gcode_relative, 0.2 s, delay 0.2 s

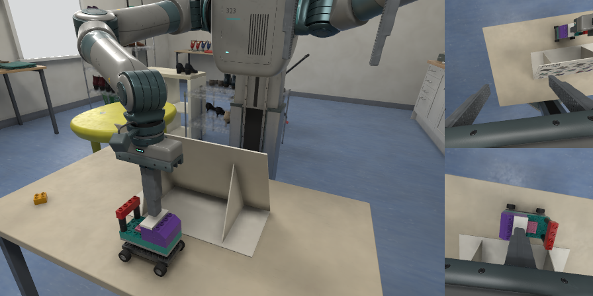R 679 -5 884, 0 0 -100, 1 -100 0, 0. L 554 287 1214, 0 0 -100, 0 -100 0, 128. Base. Camera 1050 301 1249, -84 -34 -42, -39 92 3

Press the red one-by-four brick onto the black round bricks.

T1 G91 G1 X-35.0 Y-13.0 Z26.6 A0.0 B0.1 C0.0 S65.6
T2 G91 G1 X-0.7 Y-0.1 Z0.4
